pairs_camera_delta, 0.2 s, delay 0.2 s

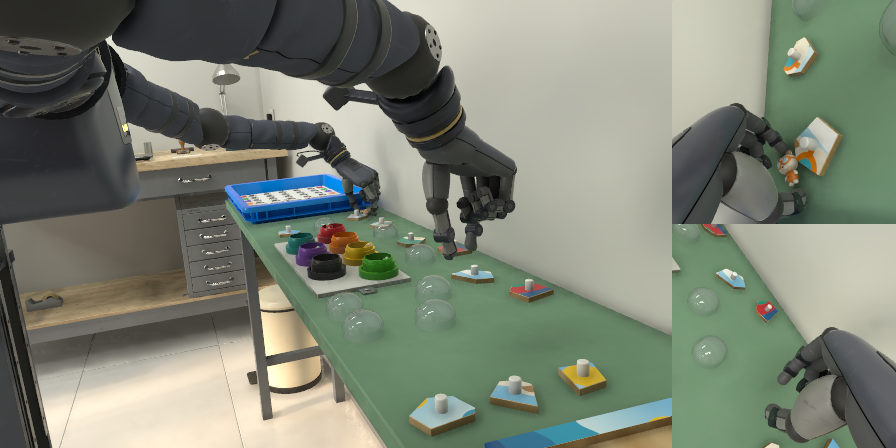R 136 20 601, 8 97 22, 74 -20 65, 12, tips 15 28 124, 15 66 125, 7 44 74, -10 41 66, -21 39 60. L 76 -36 1418, 26 89 39, -70 -11 70, 26, tips 15 -18 124, 15 -75 126, 6 -43 74, -10 -41 66, -21 -39 60. Base. Camera 301, -8 -97 -22

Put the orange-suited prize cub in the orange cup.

R: position x=+0 y=+0 z=+0 grip=+1 thumb thumb_x=+0 thumb_y=+0 thumb_z=+0 index index_x=+0 index_y=+0 index_z=+0 middle middle_x=+0 middle_y=+0 middle_z=+0 ring ring_x=+0 ring_y=+0 ring_z=+0 little little_x=+0 little_y=+0 little_z=+0 | L: position x=+0 y=+1 z=+1 rotation rx=+0.1 ry=+0.0 rz=+0.1 grip=-12 thumb thumb_x=+0 thumb_y=-8 thumb_z=+0 index index_x=+0 index_y=+9 index_z=+0 middle middle_x=+0 middle_y=+0 middle_z=+0 ring ring_x=+0 ring_y=+0 ring_z=-1 little little_x=+1 little_y=+0 little_z=-1 | base forward=+0 left=+0 turn_left=+0.0
